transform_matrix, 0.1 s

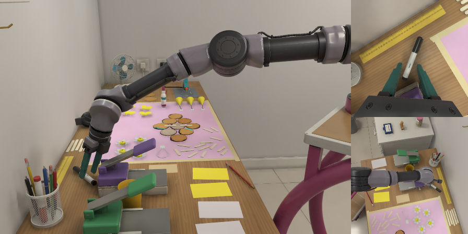R 911 441 31, 30 19 -94, 19 -97 -13, 41. Camera 85 936 562, 62 -70 -35, -75 -66 -1
matrix: 0.935 0.194 0.296 0.911 0.142 -0.972 0.187 0.441 0.324 -0.133 -0.937 0.031; gripper: 0.041

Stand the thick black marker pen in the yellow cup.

matrix: 0.935 0.195 0.297 0.910 0.143 -0.972 0.187 0.441 0.325 -0.132 -0.936 0.020
